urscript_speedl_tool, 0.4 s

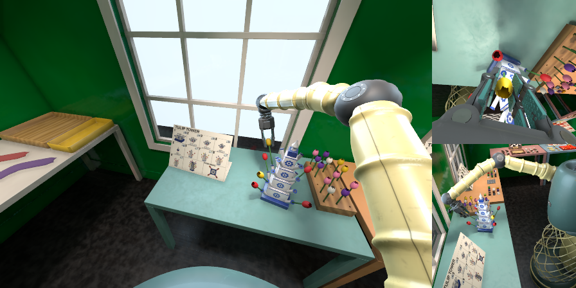R 303 527 690, 19 89 -41, 95 -28 -17, 27. Base. Camera 793, 0 61 79, 100 0 0

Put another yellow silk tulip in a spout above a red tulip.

speedl(in_tool([-0.008, 0.001, 0.055, 0.00, 0.00, 0.00]), a=5)
rq_move(199)
set_base([0.000, 0.000, 0.000])
